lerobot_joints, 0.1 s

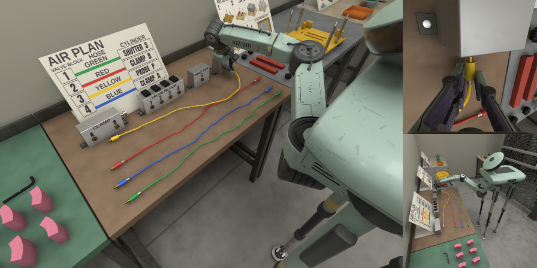R joints 62 107 -94 78 80 -97 13, 775 -339 39, 0 -47 -88, 2 -88 47, 13. Torso joints 585. Base. Camera 167 397 608, 51 -44 -74, -68 -74 -2
{"j1.pos": 61.9, "j2.pos": 106.8, "j3.pos": -93.7, "j4.pos": 78.2, "j5.pos": 79.7, "j6.pos": -97.4, "j7.pos": 13.1, "grip.pos": 11, "t1.pos": 585.4, "forward.pos": 0.0, "left.pos": 0.0, "turn_left.pos": 0.0}

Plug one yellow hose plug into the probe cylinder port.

{"j1.pos": 60.5, "j2.pos": 106.4, "j3.pos": -93.8, "j4.pos": 76.1, "j5.pos": 79.1, "j6.pos": -97.0, "j7.pos": 12.2, "grip.pos": 0, "t1.pos": 585.4, "forward.pos": 0.0, "left.pos": 0.0, "turn_left.pos": 0.0}
